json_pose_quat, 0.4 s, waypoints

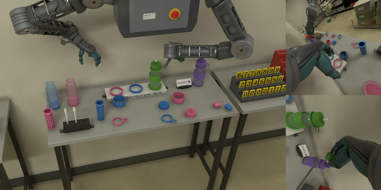R 243 -243 272, 18 -75 -63, 97 22 1, 25, tips 15 26 124, 24 66 125, 7 67 125, -10 43 56. L 309 277 264, 1 -3 -100, 41 91 -3, 74, tips 15 -2 125, 24 -91 125, 7 -91 125, -10 -40 66. Base. Camera -1210 346 1213, 76 -19 -62, -23 -97 1
{"right": {"position": [0.243, -0.243, 0.272], "rotation": [0.337, 0.564, 0.706, -0.264], "gripper": 0.025, "thumb": [0.015, 0.026, 0.124], "index": [0.024, 0.066, 0.125], "middle": [0.007, 0.067, 0.125], "ring": [-0.010, 0.043, 0.056]}, "left": {"position": [0.309, 0.277, 0.264], "rotation": [0.008, 0.209, 0.978, -0.015], "gripper": 0.074, "thumb": [0.015, -0.002, 0.125], "index": [0.024, -0.091, 0.125], "middle": [0.007, -0.091, 0.125], "ring": [-0.010, -0.040, 0.066]}, "base": [0.000, 0.000, 0.000]}

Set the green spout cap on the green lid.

{"right": {"position": [0.288, -0.174, 0.288], "rotation": [0.449, 0.478, 0.687, -0.312], "gripper": 0.011, "thumb": [0.017, 0.039, 0.121], "index": [0.022, 0.060, 0.123], "middle": [0.006, 0.061, 0.123], "ring": [-0.010, 0.044, 0.056]}, "left": {"position": [0.301, 0.373, 0.247], "rotation": [0.007, 0.210, 0.978, -0.013], "thumb": [0.015, -0.002, 0.124], "middle": [0.006, -0.091, 0.125]}}
